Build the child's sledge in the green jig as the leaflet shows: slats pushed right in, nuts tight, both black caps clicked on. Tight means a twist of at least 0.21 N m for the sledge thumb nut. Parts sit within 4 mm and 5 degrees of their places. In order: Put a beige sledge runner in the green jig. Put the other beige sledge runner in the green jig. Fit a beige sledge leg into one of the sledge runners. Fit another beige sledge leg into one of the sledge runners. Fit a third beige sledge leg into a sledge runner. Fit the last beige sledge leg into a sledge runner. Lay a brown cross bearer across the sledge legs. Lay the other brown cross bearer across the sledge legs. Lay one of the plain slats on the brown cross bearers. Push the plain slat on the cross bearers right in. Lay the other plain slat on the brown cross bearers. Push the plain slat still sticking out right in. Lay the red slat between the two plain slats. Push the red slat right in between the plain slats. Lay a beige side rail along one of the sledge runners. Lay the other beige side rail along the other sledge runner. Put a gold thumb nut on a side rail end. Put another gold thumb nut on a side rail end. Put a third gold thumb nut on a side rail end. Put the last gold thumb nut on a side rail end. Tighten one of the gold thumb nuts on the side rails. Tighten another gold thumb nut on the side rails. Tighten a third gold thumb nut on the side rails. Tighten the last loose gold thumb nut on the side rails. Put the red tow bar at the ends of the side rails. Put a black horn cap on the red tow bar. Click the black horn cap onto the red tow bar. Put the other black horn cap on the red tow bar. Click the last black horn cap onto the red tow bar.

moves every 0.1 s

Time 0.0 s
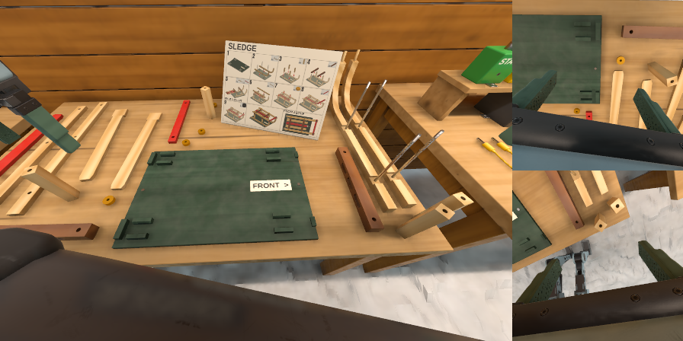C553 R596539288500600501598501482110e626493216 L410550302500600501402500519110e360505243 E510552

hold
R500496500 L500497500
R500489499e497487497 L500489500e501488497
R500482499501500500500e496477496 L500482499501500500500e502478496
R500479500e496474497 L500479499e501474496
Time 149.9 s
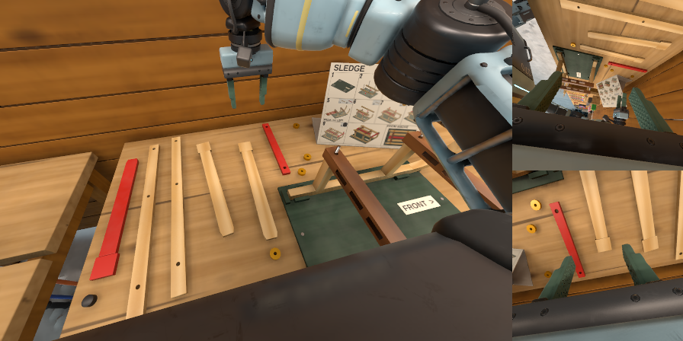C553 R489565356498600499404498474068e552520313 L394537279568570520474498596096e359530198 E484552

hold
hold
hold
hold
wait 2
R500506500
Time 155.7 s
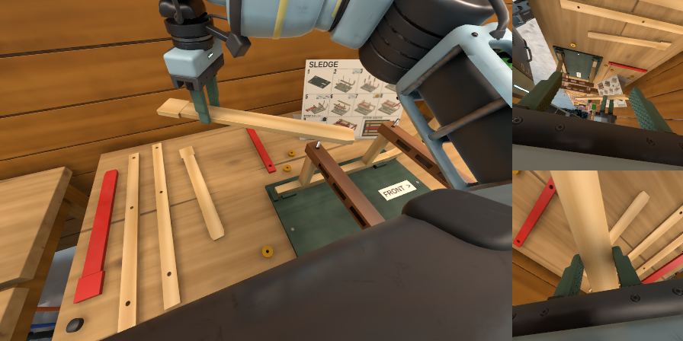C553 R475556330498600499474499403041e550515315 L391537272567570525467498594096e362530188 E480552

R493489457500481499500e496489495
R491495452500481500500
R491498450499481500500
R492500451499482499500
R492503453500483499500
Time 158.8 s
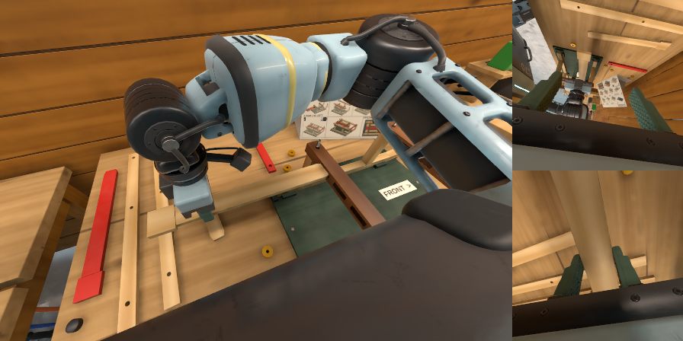C553 R473584288499600499533499406041e545526317 L391537272567570525467498594096e362530188 E480552

hold
R505499502
R512499505
R519500507
R524500508
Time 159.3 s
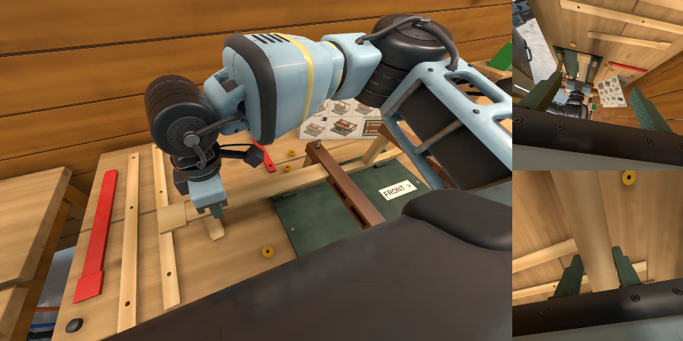C553 R478584290499600499533499406041e550526318 L391537272567570525467498594096e362530188 E480552

R530499510
R534499512e537497502
R536500513
R536500513
R537499513
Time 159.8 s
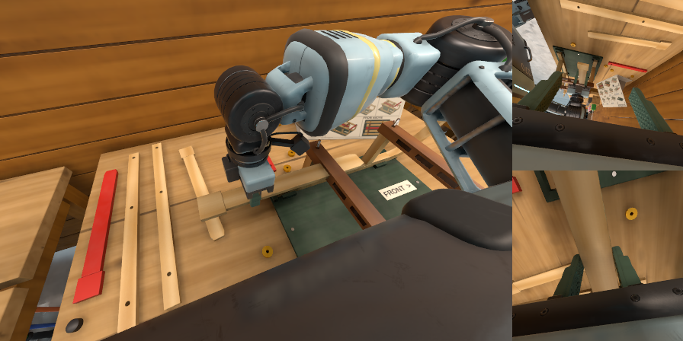C553 R498584297499600499533500406041e570527319 L391537272567570525467498594096e362530188 E480552

R536499513
R536500513
R536500513
R536499513e540502487
R536499513e539501485
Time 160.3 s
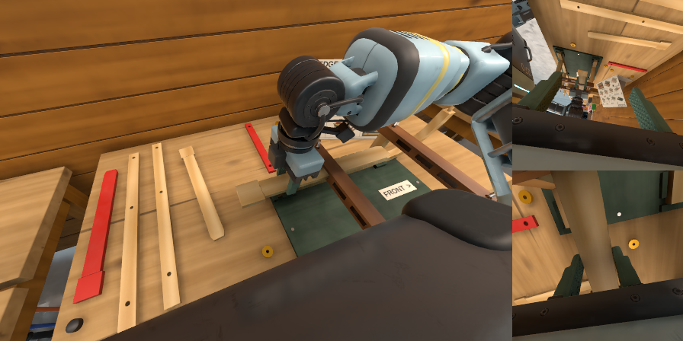C553 R518584304498600499533500406041e593529314 L391537272567570525467498594096e362530188 E480552

R533499512e536504485
R530500511e531504485
R523500508
R514499505
R506499502
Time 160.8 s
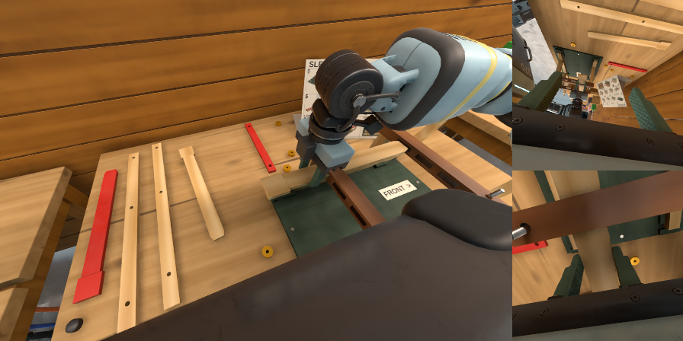C553 R531584309499600499533500406041e608531307 L391537272567570525467498594096e361530188 E480552

hold
hold
R502499501
R505499502
R506500503
R506500503
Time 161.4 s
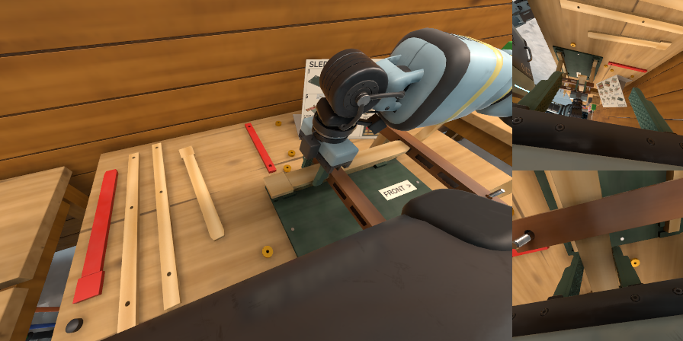C553 R533584310499600499533500406041e610532305 L391537272567570525467498594096e362530188 E480552

hold
hold
hold
R504500501
R507500502
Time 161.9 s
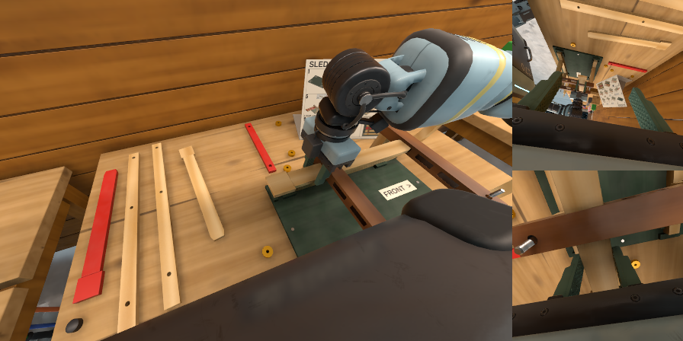C553 R534584310499600499533500406041e611532304 L391537272567570525467498594096e362530188 E480552

R508499503
R508500503500500500510
R505500502500500500505
hold
hold
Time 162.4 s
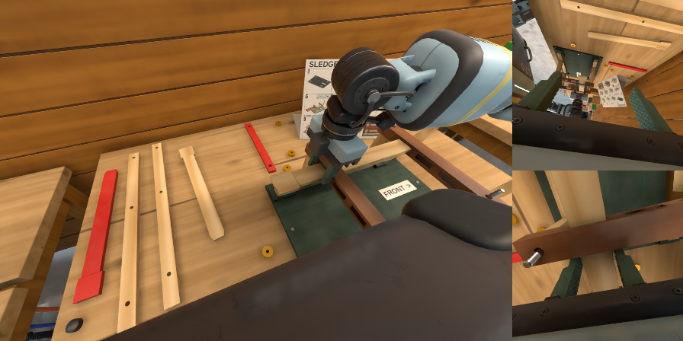C553 R537584311499600500533500406046e614533302 L391537272567570525467498594096e362530188 E480552

R500499500
R500493500
R498487499
R488486496
R477488492
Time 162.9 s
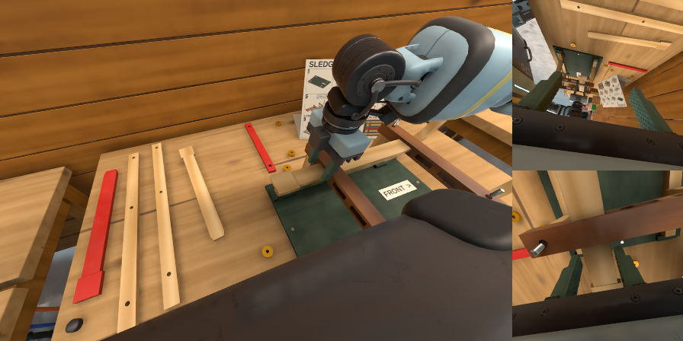C553 R535579311499600500533500406046e612531304 L391537272566570525467498594096e361530188 E480552

R465494487e466486519
R456499484
R452502483500501500500
R453504483500501500475
R463510487
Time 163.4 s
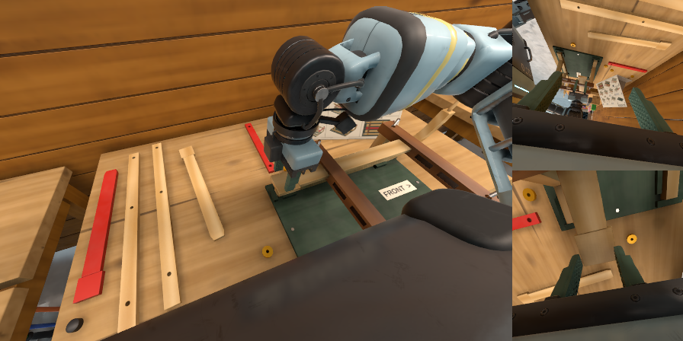C553 R512579302500600499532500405040e588526315 L391537272566571525467498594096e362530188 E480552

R478516492
R496517499
R510513504e511505498
R520507507e523503494
R524502508e528503493
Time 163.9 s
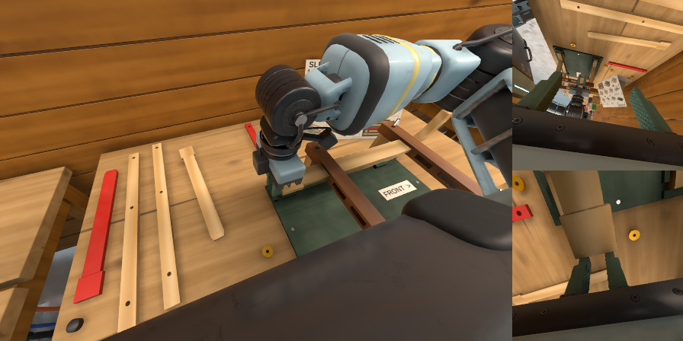C553 R511586302499600499532500405021e587529316 L391537272567570525467498594096e362530188 E480552

R526501509e529503491
R526500509
R524500509
R521500508
R514500505
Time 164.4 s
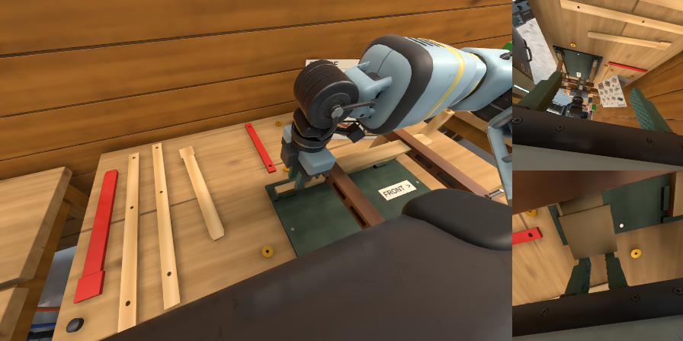C553 R524586307499600500532500405021e601531311 L391537272567570525467498594096e362530188 E480552

R508500503
hold
hold
R498498499
R496494498
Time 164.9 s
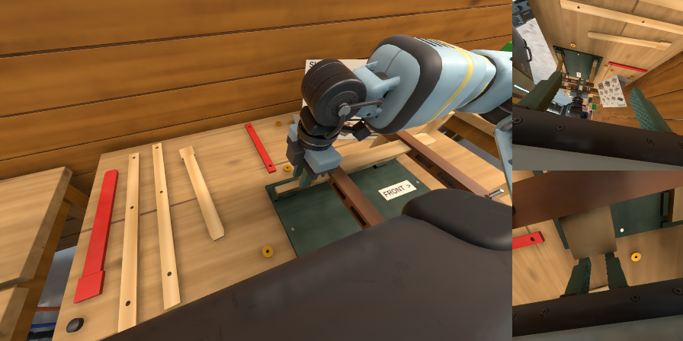C553 R526586307499600500532500405021e603531310 L391537272567570525467498594096e362530188 E480552

R495487498
R497483499
R498488500
R499496500
hold
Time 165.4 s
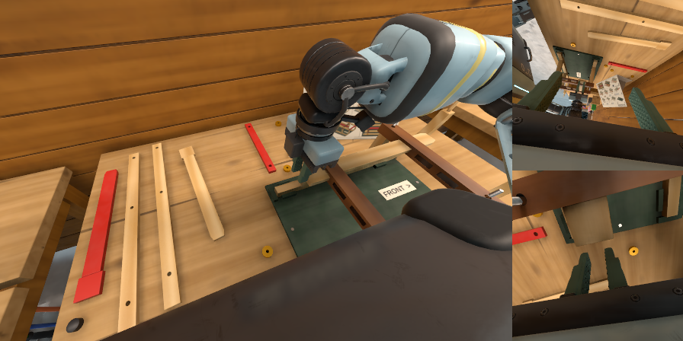C553 R524580307499600500532500405021e601529310 L391537272567570525467498594096e362530188 E480552

hold
R497497499
R495495498
R496496499
hold
hold
